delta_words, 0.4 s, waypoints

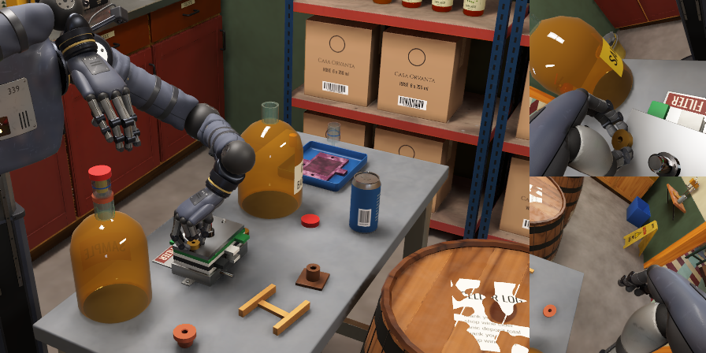R -262 528 1155, 0 100 0, 68 0 -73, 96, tips 15 -12 123, 21 106 124, 4 106 125, -13 107 122, -28 104 102. L -159 894 1362, 0 100 0, 92 0 39, 19, tips 16 -30 124, 23 -64 125, 6 -64 124, -10 -43 56, -22 -42 51. Camera 987, 0 47 88, 100 0 0

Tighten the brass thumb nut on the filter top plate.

R right 0 L right 0 tipaway 0 open 2t500501500i499498500m500498500r500500500l500500500
